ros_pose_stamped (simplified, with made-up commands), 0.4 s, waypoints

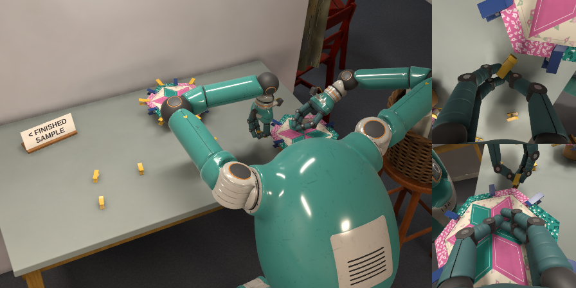R 372 -168 885, -6 83 -56, 99 -1 -13, 0, tips 0 -9 143, 12 2 146, -12 -1 142. L 408 -35 869, 12 -4 -99, -99 -12 -11, 0, tips 0 6 145, 12 -11 147, -12 -5 145. Base. Camera -855 835 2182, 65 -36 -67, -45 -89 5
right_pose: {position: {x: 0.3720, y: -0.1676, z: 0.8851}, orientation: {x: -0.649, y: -0.599, z: -0.292, w: 0.367}}
right_gripper: {position: 0.0000}
right_thumb: {thumb_x: 0.0000, thumb_y: -0.0092, thumb_z: 0.1429}
right_index: {index_x: 0.0115, index_y: 0.0023, index_z: 0.1459}
right_middle: {middle_x: -0.0115, middle_y: -0.0012, middle_z: 0.1418}
left_pose: {position: {x: 0.4076, y: -0.0346, z: 0.8691}, orientation: {x: -0.748, y: 0.661, z: -0.056, w: 0.026}}
left_gripper: {position: 0.0000}
left_thumb: {thumb_x: 0.0000, thumb_y: 0.0060, thumb_z: 0.1455}
left_index: {index_x: 0.0115, index_y: -0.0106, index_z: 0.1473}
left_middle: {middle_x: -0.0115, middle_y: -0.0048, middle_z: 0.1453}
base: {forward: 0.0000, left: 0.0000, turn_left: 0.000}

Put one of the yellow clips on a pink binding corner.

right_pose: {position: {x: 0.3678, y: -0.1695, z: 0.8712}, orientation: {x: -0.650, y: -0.602, z: -0.284, w: 0.367}}
right_thumb: {thumb_x: 0.0000, thumb_y: -0.0095, thumb_z: 0.1434}
right_index: {index_x: 0.0115, index_y: 0.0024, index_z: 0.1453}
right_middle: {middle_x: -0.0115, middle_y: 0.0053, middle_z: 0.1466}
left_pose: {position: {x: 0.4049, y: -0.0464, z: 0.8692}, orientation: {x: -0.751, y: 0.658, z: -0.060, w: 0.025}}
left_thumb: {thumb_x: 0.0000, thumb_y: 0.0008, thumb_z: 0.1436}
left_index: {index_x: 0.0115, index_y: -0.0019, index_z: 0.1435}
left_middle: {middle_x: -0.0115, middle_y: -0.0037, middle_z: 0.1449}
base: {forward: -0.0001, left: -0.0001, turn_left: 0.000}
